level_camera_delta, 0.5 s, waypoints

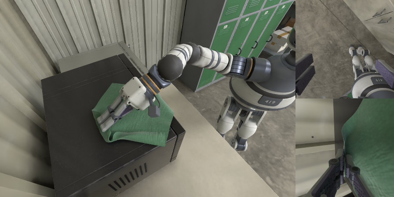R -126 360 211, -77 45 -45, 38 89 23, 2. L 750 390 163, 0 100 0, -96 0 28, 120. Camera 662, -2 77 63, 100 3 0

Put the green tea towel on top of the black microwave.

R524500426491457510498 L500500500
